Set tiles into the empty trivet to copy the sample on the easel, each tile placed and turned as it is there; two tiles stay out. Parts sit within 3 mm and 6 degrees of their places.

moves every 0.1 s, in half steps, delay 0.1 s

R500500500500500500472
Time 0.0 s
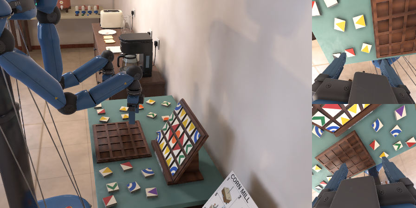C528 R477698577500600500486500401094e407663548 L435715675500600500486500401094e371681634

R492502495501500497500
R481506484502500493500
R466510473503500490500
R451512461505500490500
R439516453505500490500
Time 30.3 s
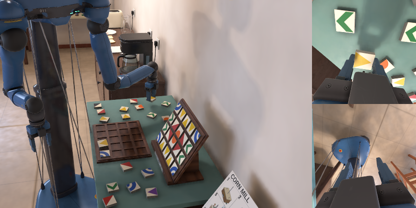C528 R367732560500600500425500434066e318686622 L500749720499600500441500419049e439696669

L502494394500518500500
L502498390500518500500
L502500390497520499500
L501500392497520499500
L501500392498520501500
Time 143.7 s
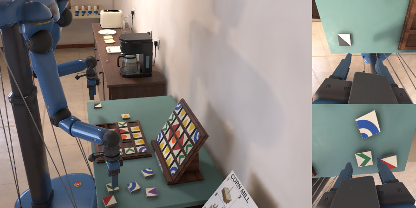C528 R456751525500600500532500405066e391695571 L407732694500600500502500400066e329687688

R499516498
R497532497
R495536498
R497532499
R500524500
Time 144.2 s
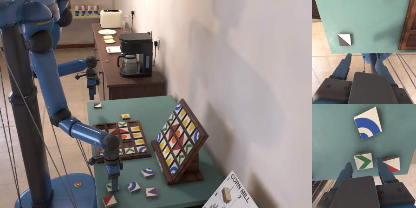C528 R455757524500600500532500405066e391695571 L407732694500600500502500400066e329687688

R500514500
L500500500
hold
R500500500500500500478
hold
hold
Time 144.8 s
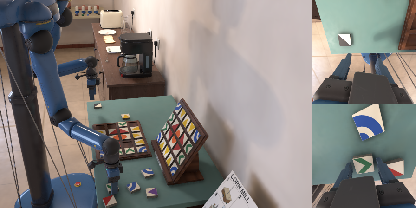C528 R455760524500600500532500405066e391695571 L407732694500600500502500400066e329687688

hold
hold
hold
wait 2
R500496500
R500482500500500500490
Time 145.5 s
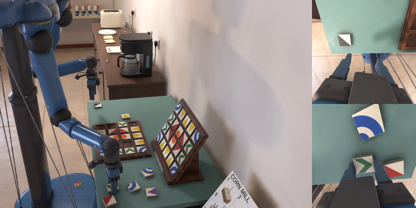C528 R455760524500600500532500405049e391695571 L407732694500600500502500400066e329687688

R499468503
R497460514
R496458529
R494462556
R491470583500502500500
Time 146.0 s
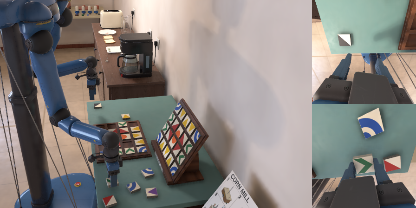C528 R455751529500600500532500405049e388696575 L407732693500600500502500400066e329687688

R489484599
R488494606502502499500
R487498610502502499500
R487500610501504502500
R487502610
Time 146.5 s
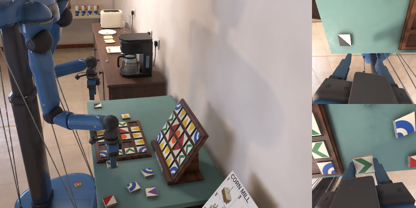C528 R452748557500600499530499405049e375698583 L407732694500600500502500400066e329687688

R489502609502502499500
R489500609
R487500610502502499500
R487500610502504499500
R489500609
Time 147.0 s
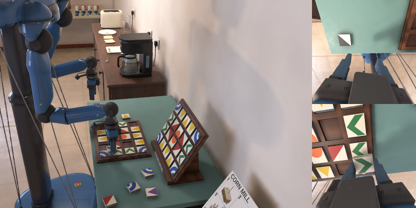C528 R448748587500600499527499404049e368698583 L407732694500600500502500400066e329687688

R489500609503502501500
R489500609503502501500
R489500609502502499500
R490500611502502499500
R490502611503504501500
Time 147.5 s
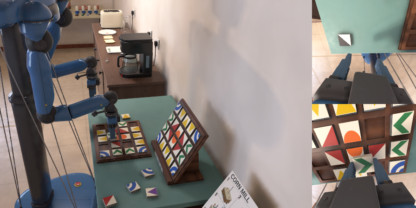C528 R445748617500600499525499403049e374698583 L407732694500600500502500400066e329687688

R490504611
R489506605
R490510596502502499500
R491512576
R495510553
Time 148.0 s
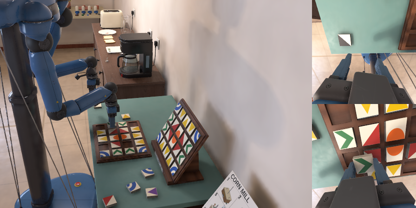C528 R442750645500600499523499403049e383697592 L407732694500600500502500400066e329687688

R498506527
hold
R500500500
hold
R501500502500502500500
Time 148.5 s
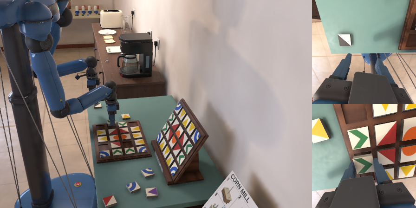C528 R441751650500600500523500403049e384697593 L407732694500600500502500400066e329687688

R500508500 L500500500
R497518499500502500500
R497522499
R498518501
R500514500500500500505
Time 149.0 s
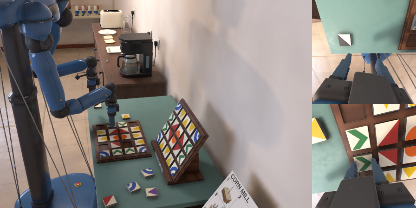C528 R441755650500600500521500402039e384697593 L407732693500600500502500400066e329687688

R500508500
R500500500
hold
hold
hold
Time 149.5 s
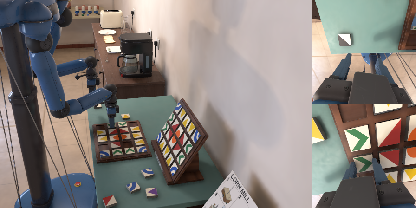C528 R441756650500600500521500402044e384697593 L407732694500600500502500400066e329687688

hold
R500488500500500500511
R501476502
R508472514
R517472528500498500511
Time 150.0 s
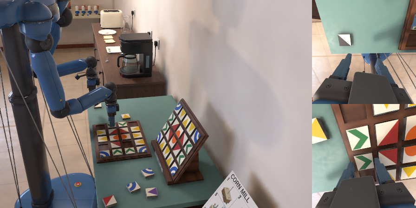C528 R441752651500600500521500402055e385696594 L407732693500600500502500400066e329687688

R530476549500496500500
R539484566500496500500
R545492577500494500500
R548496580500494500500
R547502576500494500500
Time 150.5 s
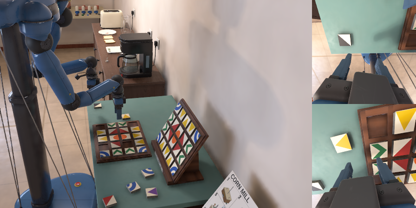C528 R452748669500600500526500403066e398691610 L407732694500600500502500400066e329687688

R542508569
R532512554502496499500
R521512537
R509506518
R502500506
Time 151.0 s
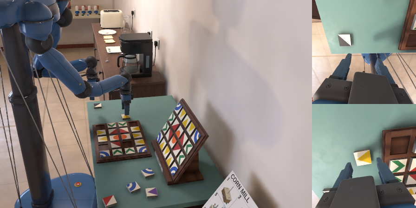C528 R460751682500600500529500404066e408682622 L407732694500600500501500400066e329687688

R500500500
hold
R500502500
R500516500
R500530500
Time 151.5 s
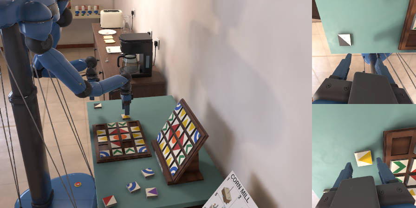C528 R460752682500600500529500404066e408682622 L407732693500600500502500400066e329687688

R500536500
R500532500499498498500
R497524499
R498514501500500500478
R500506500
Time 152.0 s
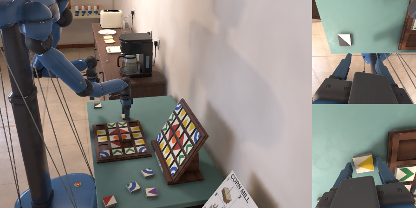C528 R459760682500600500529500404066e409681623 L407732694500600500502500400066e329687688

hold
hold
hold
hold
R500496500
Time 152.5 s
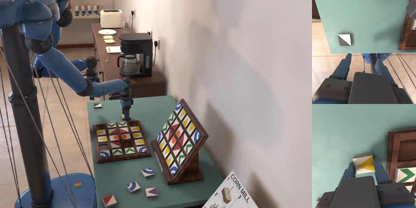C528 R460760682500600500529500404050e409681623 L407732694500600500502500400066e329687688

R500482500
R499468498500502500490
R496460489500506500500
R491460471500514500500
R485464446500530500500
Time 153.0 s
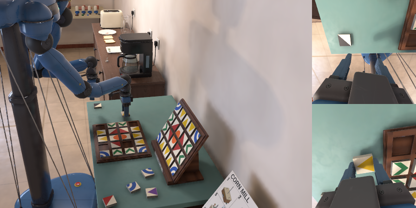C528 R459752679501600500524500403049e406684619 L407732694500600500502500400066e329687688

R478472423498544501500
R474484405498552501500
R471494398500556500500
R470500396500558500500
R470500396499558503500
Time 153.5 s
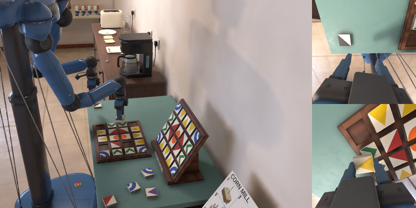C528 R451748651501600500471500404049e392694600 L407732693500600500502500400066e329687688

R470500396499558503500
R470502396498558501500
R468502396498560501500
R469502398498558501500
R471502398497558499500
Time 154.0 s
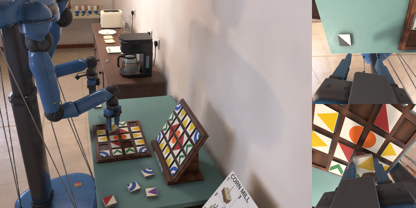C528 R443748625499600500428500430049e376698584 L407732693500600500502500400066e329687688

R471504398497558499500
R472508401500554500500
R476512411500550500500
R481512430498540501500
R486512452497528499500
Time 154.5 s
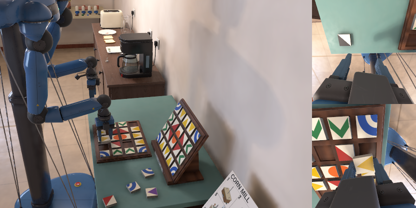C528 R436750601499600501404500472049e360696579 L407732693500600500502500400066e329687688

R492506475497514499500
hold
R502500499
hold
hold
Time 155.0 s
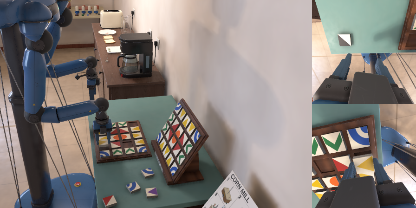C528 R435751597500600499402500478049e358696579 L407732694500600500502500400066e329687688

hold
R500510500
R500520500502500499500
R500522500
R498518501
R500514500
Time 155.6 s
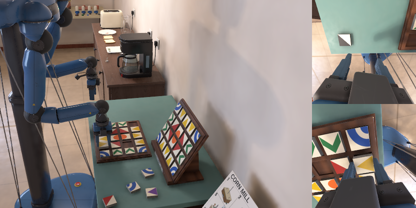C528 R435756597500600500402500478049e357696579 L407732693500600500502500400066e329687688

R500510500
R500506500
R501504502500500500510
R500502500500500500506
hold
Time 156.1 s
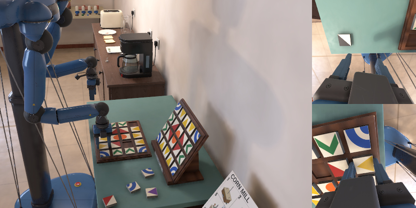C528 R435757597500600500402500478049e357696579 L407732693500600500502500400066e329687688

hold
R500496500
R500484500
R499472498
R503468486
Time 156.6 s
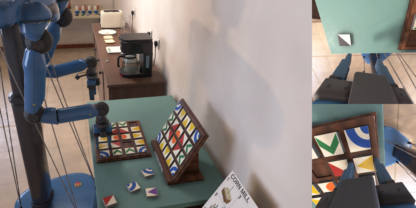C528 R435755597500600500402500478055e357696579 L407732693500600500502500400066e329687688

R507468467500498500511
R512474444500496500500
R517482423500494500500
R518490407498494501500
R519496400498494501500
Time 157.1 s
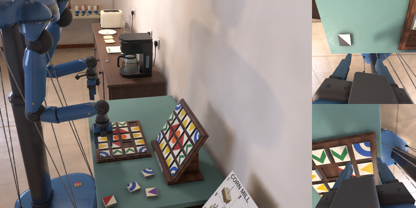C528 R439748580500600501403500474066e359696584 L407732694500600500502500400066e329687688

R521498400498494501500
R520500398498494501500
R520500398498494501500
R520500398498494501500
R523500399498494501500
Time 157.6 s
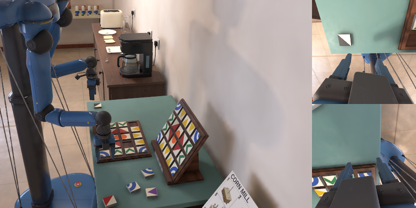C528 R444748555500600501405500469066e372698584 L407732694500600500502500400066e329687688

R521500400498492501500
R520500398497492499500
R520500398497494499500
R521502400498494501500
R521502400498494501500
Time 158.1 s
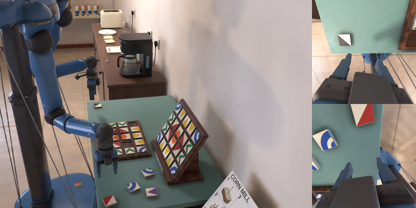C528 R450748525500600501407500462066e387696573 L407732693500600500502500400066e329687688

R521506404500494500500
R519510411500494500500
R514512432
R510510453497498499500
R504504477
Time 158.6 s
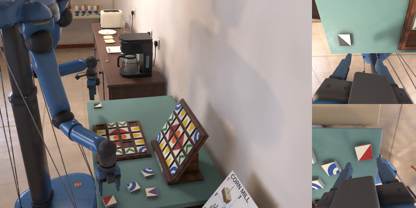C528 R454751505500600501409500459066e398692560 L407732693500600500502500400066e329687688

hold
hold
R501500502
hold
hold
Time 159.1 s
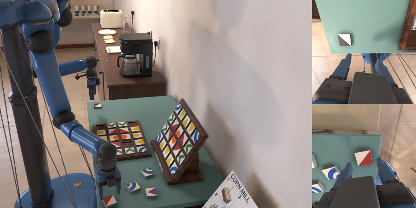C528 R454751503500600500409500458066e398691560 L407732694500600500502500400066e329687688

R500516500
R500532500
R500536500
R502532499
R500522500
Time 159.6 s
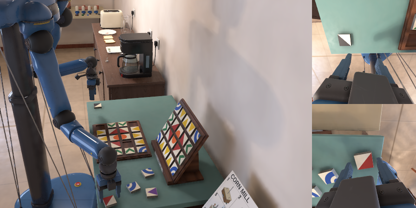C528 R454758503500600500409500458066e398691559 L407732693500600500502500400066e329687688

R500514500
hold
hold
R500498500498500501478
R498500501
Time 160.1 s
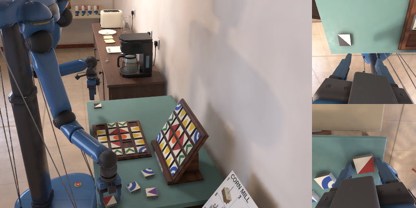C528 R454760503500600500409500458066e398691559 L407732693500600500502500400066e329687688

hold
hold
hold
hold
R500496500
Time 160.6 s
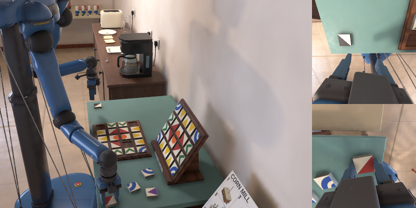C528 R454760503500600499409500458050e398691559 L407732693500600500502500400066e329687688

R500482500
R501468502500500500490
R502460512
R503458531
R507462557500504500500
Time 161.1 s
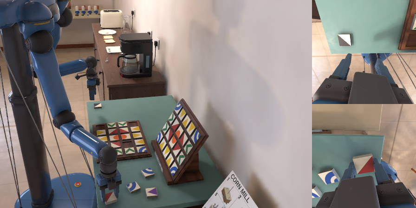C528 R455752506500600499409500458049e397692562 L407732693500600500502500400066e329687688

R510470582502506499500
R512484598502506499500
R514494608501506502500
R515498610501506502500
R514500608502506499500
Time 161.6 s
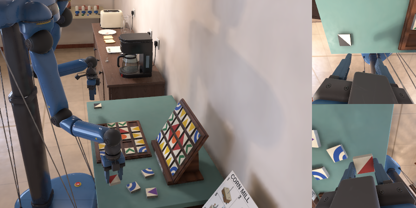C528 R458748530499600499407499463049e390696574 L407732694500600500502500400066e329687688

R514500608502506499500
R515500610502506499500
R515500610502506499500
R515500610502506499500
R515502610502506499500
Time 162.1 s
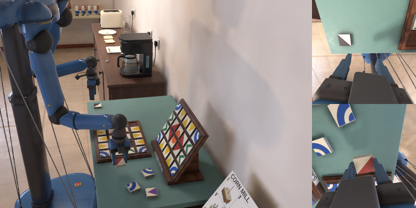C528 R462748563500600499405499469049e385697581 L407732693500600500502500400066e329687688

R516500612500506500500
R515500610500508500500
R515502610502508499500
R515508606502506499500
R515512595502504499500
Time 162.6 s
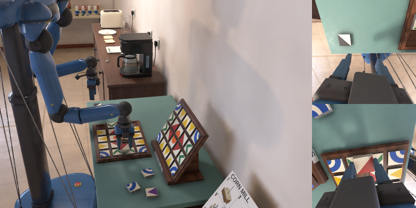C528 R466748590500600499403499475049e387697585 L407732693500600500502500400066e329687688

R511512573502504499500
R508510553
R504506526
hold
hold
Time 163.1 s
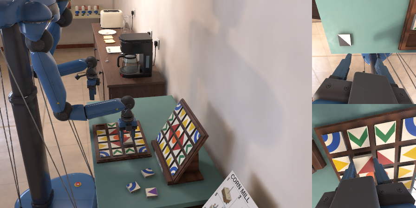C528 R468751605500600499403500477049e390696587 L407732694500600500502500400066e329687688

R500498500
hold
R501504502500502500500
R501514502
R501520502
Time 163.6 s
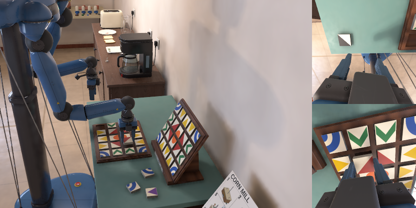C528 R468753605500600500402500478049e390696587 L407732694500600500502500400066e329687688

R500520500
R500516500
R500512500
R498508501
R500504500
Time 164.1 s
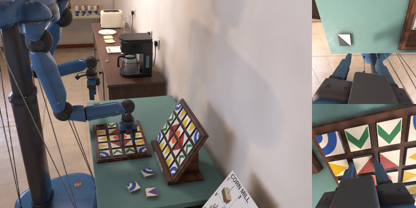C528 R468757605500600500402500478049e390696587 L407732693500600500502500400066e329687688

R500504500500500500510
R500502500500502500506
hold
hold
hold
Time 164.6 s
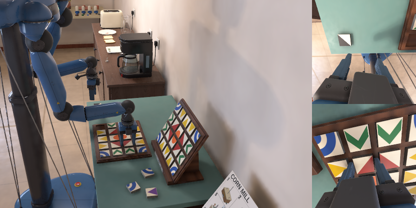C528 R468757605500600500402500479055e390696587 L407732693500600500502500400066e329687688

hold
R500490500
R500476500
R503470492500498500500
R511468479
R521470460500496500511
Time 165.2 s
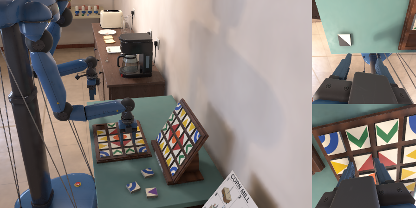C528 R468752604500600500402500478055e390696587 L407732694500600500502500400066e329687688

R532476438500492500500
R539486423501492502500
R544494414500492500500
R547498411500490500500
R547500411500490500500
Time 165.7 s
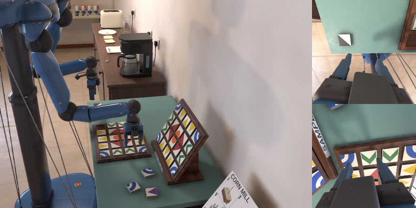C528 R478748584500600500404500471066e400694583 L407732693500600500502500400066e329687688

R547500411497490499500
R547500411497490499500
R545504412500490500500
R541508418500492500500
R535510430499492498500
